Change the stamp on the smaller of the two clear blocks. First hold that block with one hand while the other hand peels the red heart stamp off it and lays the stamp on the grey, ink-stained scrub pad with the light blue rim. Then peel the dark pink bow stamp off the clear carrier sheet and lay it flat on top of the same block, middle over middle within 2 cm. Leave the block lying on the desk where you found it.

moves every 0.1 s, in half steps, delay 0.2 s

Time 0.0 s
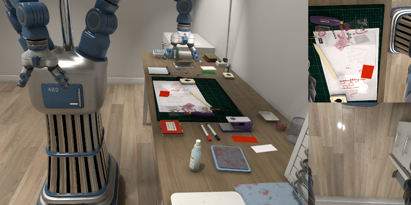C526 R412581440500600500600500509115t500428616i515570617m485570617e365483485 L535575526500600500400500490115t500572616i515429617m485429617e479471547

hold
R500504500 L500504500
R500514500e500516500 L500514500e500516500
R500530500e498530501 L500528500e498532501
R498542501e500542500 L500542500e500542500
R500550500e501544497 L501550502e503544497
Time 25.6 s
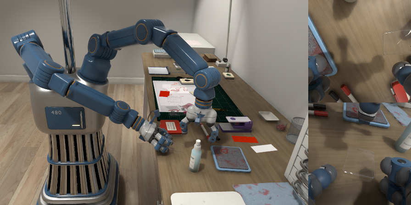C526 R520640449588542479486480403054t500460616i515535617m484538618e402586472 L550625444500600500404500528079t500552616i515451617m485450618e498544496

R440482515e435492466 L465504501500496500500t500499500i500501500m500501500
R439484513 L463506501500496500500t500496500i500504500m500504500
R439486513 L463508501500496500500t500501500i500499500m500501500e491480505
R443488512 L465510503500496500500
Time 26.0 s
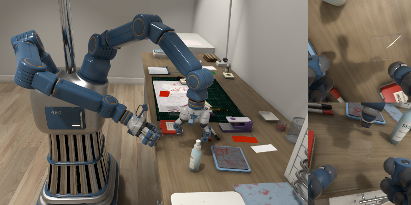C526 R507635452588542479486480403055t500460616i515538617m484539617e388583464 L543627444500600500403500526069t500546616i515455617m485454617e496539496

R451488511 L470512503500496500500t500501500i500499500
R461490508 L471518503
R471494507 L476520503
R485498505 L482518504
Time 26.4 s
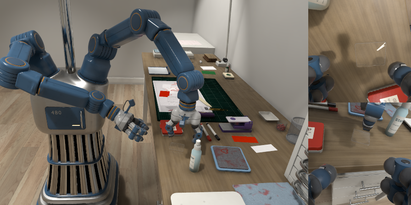C526 R495633454588542479486480403056t500460616i515538617m484539617e375581459 L535629444500600500403500523069t500547616i515455617m485455617e493535496

R496498501 L487512504
L492508502
hold
R501500502
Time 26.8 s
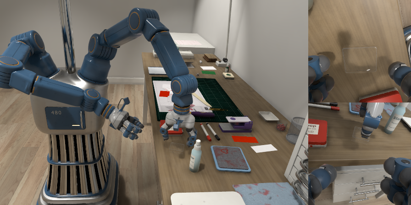C526 R491632455588542479486480403056t500460616i515538617m484539617e372580458 L531633445500600500403500522069t500547616i515455617m485455617e492535496

hold
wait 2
L501516502500498500500
L501532504
L501536504
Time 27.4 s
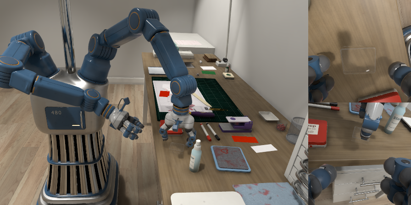C526 R491632455588542479486480403056t500460616i515538617m484539617e372580458 L531633445500600500403500522069t500547616i515455617m485455617e492535496

L501528502
L500522500
L500516500500498500500
L501508502
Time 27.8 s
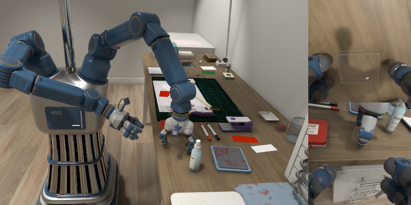C526 R491632455588542479486480403056t500460616i515538617m484539617e372580458 L531640445500600500402500522069t500547616i515455617m485455617e493539494

L501502502
hold
hold
Lt500495500i500506500m500506500
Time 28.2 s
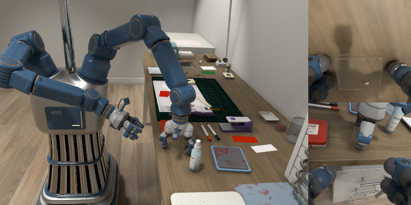C526 R491632455588542479486480403056t500460616i515538617m484539617e372580458 L531642445500600500402500521069t500547616i515455617m485455617e494540493

Lt500489500i500511500m500511500
Lt500488500i500512500m500512500
Lt500498500i500502500m500502500
Lt500495499i500504499m500504499
Lt500492497i500506498m500506498
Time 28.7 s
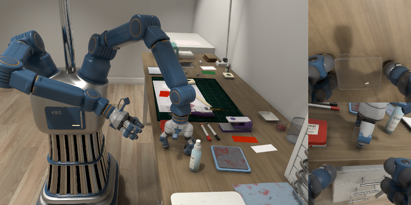C526 R491632455588542479486480403056t500460616i515538617m484539617e372580458 L531642445500600500402500521054t500539616i515463618m485463618e494540493

hold
Lt500492498i500507499m500507499
hold
hold
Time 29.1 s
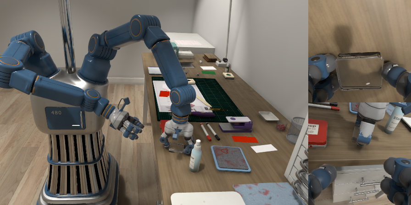C526 R491632455588542479486480403056t500460616i515538617m484539617e372580458 L531643445500600500402500521051t500537615i515464617m485464617e494540493

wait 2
L500494500
L500486500
L500474500
L501464502
L506452511
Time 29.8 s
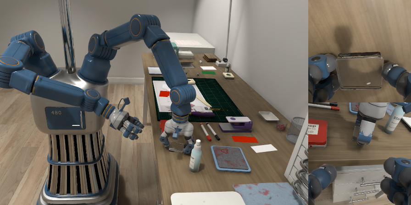C526 R491632455588542479486480403056t500460616i515538617m484539617e372580458 L531641445500600500402500521051t500537615i515464617m485464618e494539494

L510446524
L520446542
L531454559500498500500
L539472576501496502500
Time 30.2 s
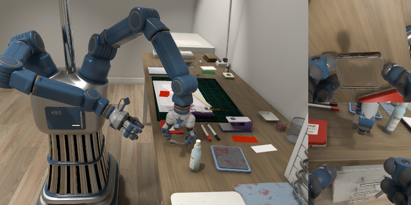C526 R491632455588542479486480403056t500460616i515538617m484539617e372580458 L532632448500600500402500521051t500537615i515464617m485464618e493533498

L544490587501496502500
L548498592500496500500
L548498592500494500500
L546498592500494500500
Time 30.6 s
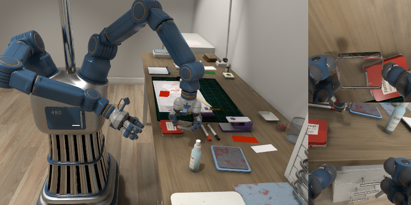C526 R491632455588542479486480403056t500460616i515538617m484539617e372580458 L540625463500600500402500519051t500537615i515464617m485464618e495526507

L546498592500496500500
L548498592500496500500
L548498592500494500500
L546500592
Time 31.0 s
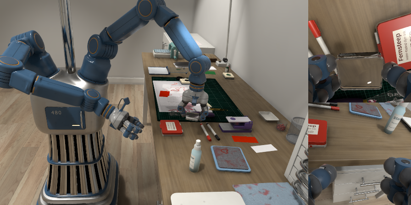C526 R491632455588542479486480403056t500460616i515538617m484539617e372580458 L551625484500600500401500515051t500537615i515464617m485464618e499524517

L546498592502496499500
L547498590502494499500
L547502590500494500500
L542518585
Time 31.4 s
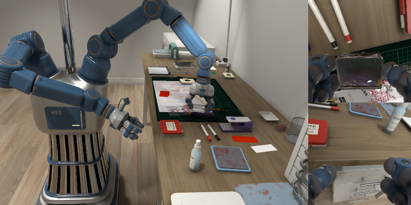C526 R491632455588542479486480403056t500460616i515538617m484539617e372580458 L561625504500600500401500511051t500537615i515464617m485464618e503524526

L537534576
L528544556
L519546534499498498500
L510540518
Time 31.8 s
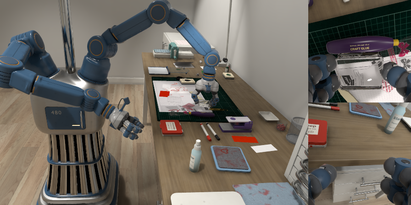C526 R491632455588542479486480403056t500460616i515538617m484539617e372580458 L571629522499600500400499509051t500537615i515464617m485464618e509529532

L505532509
L501526504
L499520503
L499514503
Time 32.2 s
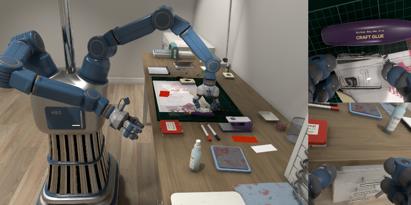C526 R491632455588542479486480403056t500460616i515538617m484539617e372580458 L574638527500600500400500508051t500537615i515464617m485464618e513536534

L500510500
L500506500
hold
hold
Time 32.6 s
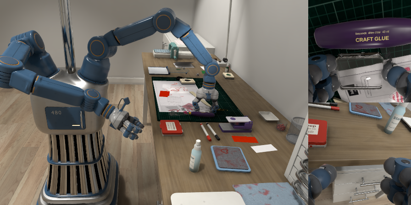C526 R491632455588542479486480403056t500460616i515538617m484539617e372580458 L574642528500600500400500508051t500537615i515464617m485464617e514538534

Lt500496499i500503499m500503499
L500502500t500499500i500501500m500501500
Lt500501500i500499500m500499500
Lt500502500i500498500m500498500
Lt500502500i500498500m500497500
Lt500503500i500497500m500497500
Lt500507500i500494500m500492500
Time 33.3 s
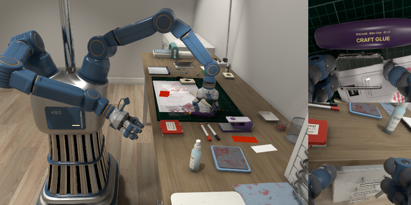C526 R491632455588542479486480403056t500460616i515538617m484539617e372580458 L574642528500600500400500508054t500539615i515463618m485463617e514538534

Lt500508500m500492500
Lt500508500m500492500
Lm500493500
hold
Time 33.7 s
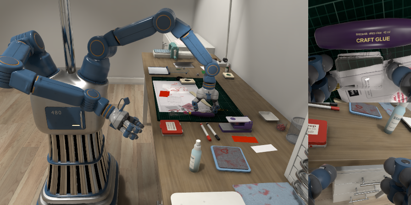C526 R491632455588542479486480403056t500460616i515538617m484539617e372580458 L574642528500600500400500508064t500545615i515458618m485458617e514538534

L498500501t500502501m500497500
L498496501t500501501m500502500
L500490500t500500501
L500480500500502500500t500497500m500503500
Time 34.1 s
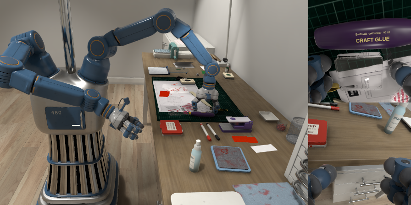C526 R491632455588542479486480403056t500460616i515538617m484539617e372580458 L573642528500600500400500508071t500549616i515457618m485453617e514538534

L498466501t500496500
L494458500500508500500
L489454497500518500500
L482456495500526500500
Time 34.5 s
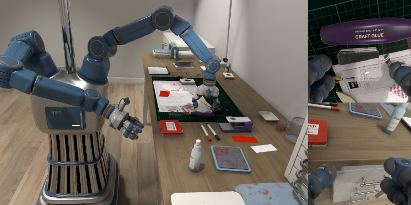C526 R491632455588542479486480403056t500460616i515538617m484539617e372580458 L573636528500600500400500510068t500547616i515457618m485456617e513535534

L473460496500532500500
L465470494500536500500
L456484493500538500500
L451494490501538502500
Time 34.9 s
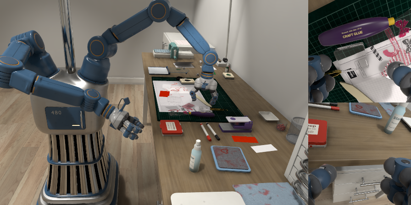C526 R491632455588542479486480403056t500460616i515538617m484539617e372580458 L568627527500600500405500530067t500545616i515457618m485456617e508527536

L446496490500536500500
L445496492500536500500
L445496492500538500500
L451498492500534500500
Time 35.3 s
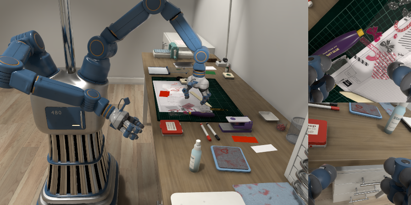C526 R491632455588542479486480403056t500460616i515538617m484539617e372580458 L557626525500600500417500556067t500545616i515457618m485456617e502520537

L458498494501528502500
L472498496501518502500
L489500497500508500500
L497500499
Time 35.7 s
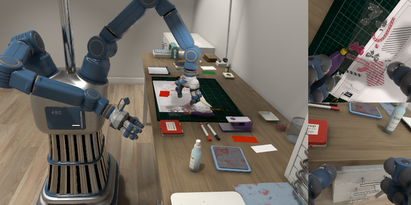C526 R491632455588542479486480403056t500460616i515538617m484539617e372580458 L547625523500600500433500574067t500545616i515457618m485456617e498514539

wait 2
Lt500501500i500498500m500499500
Lt500508502i500492502m500493502
Lt500518502i500482502m500483502
Lt500523500i500479501m500479501
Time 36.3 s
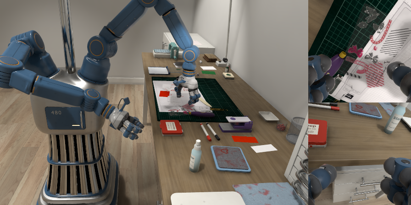C526 R491632455588542479486480403056t500460616i515538617m484539617e372580458 L547625523500600500434500575067t500545616i515456618m485456617e497514539

Lt500519498i500482499m500482499
Li500489498
Lt500506498i500493498m500492498
hold
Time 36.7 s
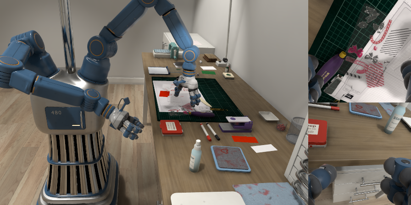C526 R491632455588542479486480403056t500460616i515538617m484539617e372580458 L547625523500600500434500575107t500566618i515437620m485437619e497514539

Li500497499m500497499
L500500500500512500500t500496500i500505499m500506499
L500500500500532500500t500489500i500511499m500512500
L500500500500554500500t500488500i500511499m500511499
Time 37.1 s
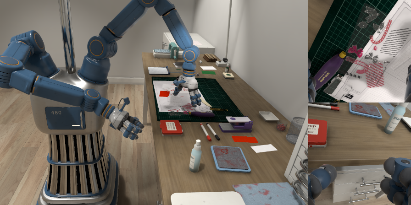C526 R491632455588542479486480403056t500460616i515538617m484539617e372580458 L547625523500600500434500575115t500572616i515430618m485429617e497514539

L501500502500574500500t500489499i500510499m500511499
L501498502500586500500t500490500i500511500m500511500
L500498500500592500500t500489500i500512500m500512500
L500500500500596500500t500488499i500512498m500512498
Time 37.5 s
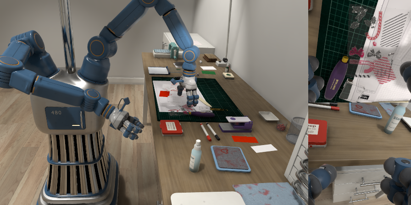C526 R491632455588542479486480403056t500460616i515538617m484539617e372580458 L547625523500600500467500594096t500560616i515442617m485442617e497514540

L500500500500596500500t500489497i500512496m500512496
L500500500500596500500t500489494i500512493m500512493
L500500500500594500500t500487493i500512494m500512494e504502520
L498500501500586500500t500488494i500512495m500512495
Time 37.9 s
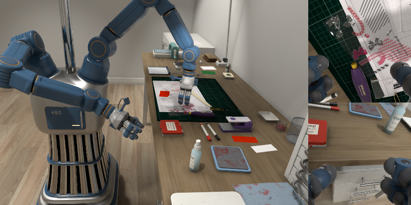C526 R491632455588542479486480403056t500460616i515538617m484539617e372580458 L547625523500600500537500593070t500548615i515455616m485456616e498514543

L501498502500574500500t500489497i500511498m500510498
L500500500501558502500t500501500i500499500m500499500
L500506500505540503500t500496498i500504499m500504499
L500510500509528501500t500497499i500501499m500502499
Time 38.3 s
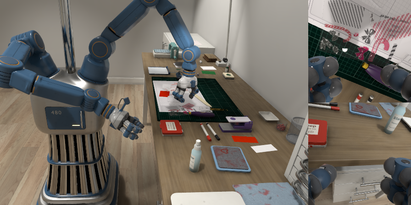C526 R491632455588542479486480403056t500460616i515538617m484539617e372580458 L547625523500600500585500552043t500534609i515468610m485468610e499515546

L500510500511526503500t500495498i500504499m500504499
L500508500511526503500t500495498i500504499m500504499
L500508500509524503500t500499500i500501500m500501500
L500508500507518502500t500498500i500502500m500502500
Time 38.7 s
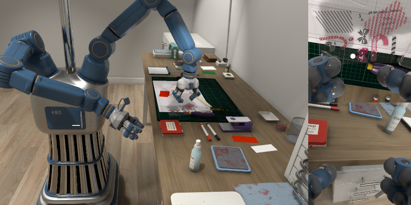C526 R491632455588542479486480403056t500460616i515538617m484539617e372580458 L547627523499600506596499528038t500531608i515471609m485471609e501517545

L500504500504510501500t500499501i500501500m500501500
Lt500499500
hold
hold
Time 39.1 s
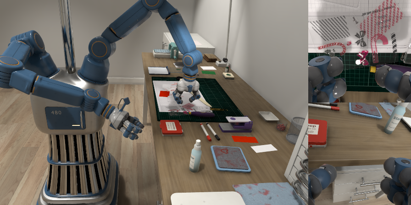C526 R491632455588542479486480403056t500460616i515538617m484539617e372580458 L547629523498599512599500514033t500529607i515473609m485473609e502518544

L498514501t500498500i500502500m500502500
L499530503t500499500i500501500m500501500
L499542503i500502500m500502500
L500548500500502500500i500501500m500501500
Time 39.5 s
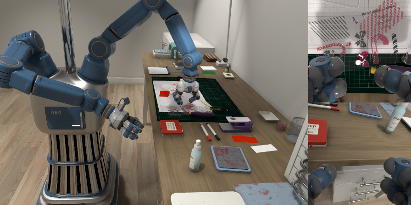C526 R491632455588542479486480403056t500460616i515538617m484539617e372580458 L547631523498599512599500514031t500528607i515474609m485474609e503519543

L500542500t500497499i500502499m500502499
L500532500t500500501i500500501m500500501
L498522501t500498500i500501500m500501500
L498518501t500499501i500501501m500501501
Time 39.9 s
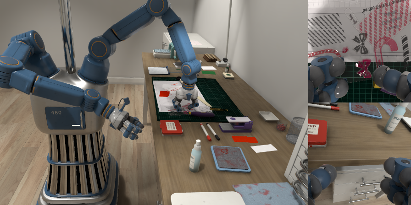C526 R491632455588542479486480403056t500460616i515538617m484539617e372580458 L547640523498599512599500513029t500526607i515475609m485475609e507525542

L498514501t500499500i500501500m500501500
L501508502t500497499i500503499m500503499
L500508500t500496498i500504498m500504498
hold
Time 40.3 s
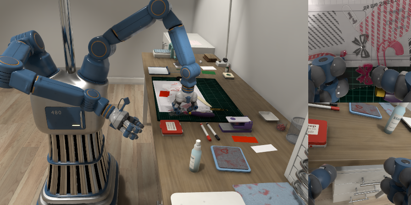C526 R491632455588542479486480403056t500460616i515538617m484539617e372580458 L546643523499599512599499514026t500525607i515476609m485476609e509527541

Lt500502502i500500501m500500501
hold
Lt500501503i500501501m500501501
L499506503t500498502i500504501m500504501
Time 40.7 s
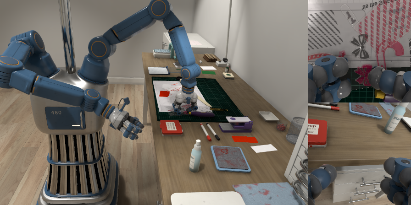C526 R491632455588542479486480403056t500460616i515538617m484539617e372580458 L547644523499599512599499514021t500522606i515478609m485479608e509527541

Lt500497501i500505500
L498508501t500497501i500505500m500504500
Lt500496501i500505500m500505500
L496508501t500502501i500505500m500505500
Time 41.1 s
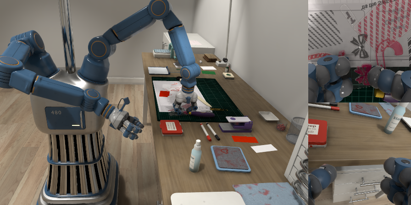C526 R491632455588542479486480403056t500460616i515538617m484539617e372580458 L547644523499599512599499513017t500520607i515481610m485481609e509527541

Li500506501m500505500
Li500507502m500499500
Li500507501m500499500
Li500506500
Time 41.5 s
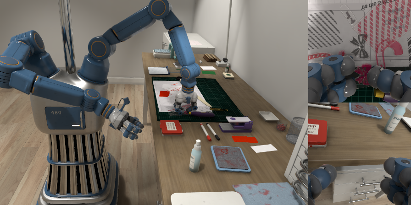C526 R491632455588542479486480403056t500460616i515538617m484539617e372580458 L547644523499599512599499513012t500521607i515486610m485486609e509527541

Lt500499500i500501499m500501500
Lt500496498i500503497m500504498
Lt500494497i500504496m500506497
Lt500493496i500505496m500506496
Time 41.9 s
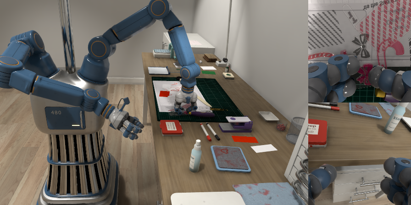C526 R491632455588542479486480403056t500460616i515538617m484539617e372580458 L547644523499599512599499514011t500521607i515491610m485485609e509527541

L498502501
L498494501
L499484503i500501500m500507496
L501474502
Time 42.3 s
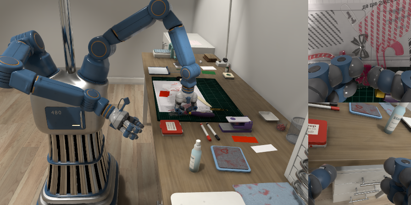C526 R491632455588542479486480403056t500460616i515538617m484539617e372580458 L547644523499599512599500514008t500520607i515495607m485485609e509527541

L507466502
L518464505t500495497i500501501m501509494
L537468509
L552474513
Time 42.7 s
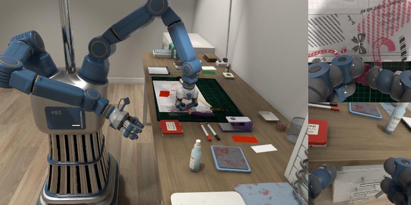C526 R491632455588542479486480403056t500460616i515538617m484539617e372580458 L548638523499599512599500513007t500519606i515496607m484484610e507524542

L568484516
L577492518t500494497i500502499m501511493
L569502518
L555510514
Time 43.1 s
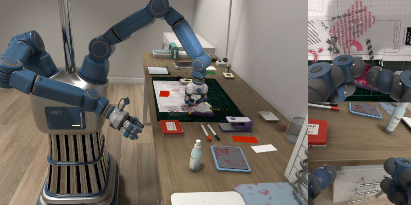C526 R491632455588542479486480403056t500460616i515538617m484539617e372580458 L560633526498599512599500513006t500519606i515496608m484484610e508526544

L538516509
L525518507t500493496i500501500m501512493
L514518504
L509518503499500498500
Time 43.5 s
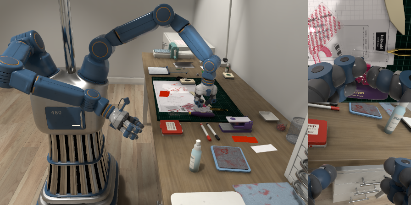C526 R491632455588542479486480403056t500460616i515538617m484539617e372580458 L571635529498599512599500513005t500519607i515498607m485485611e514535545

L505514503t500492496i500501500m501514493
L503510501
L503506501
Li500501499m501515491
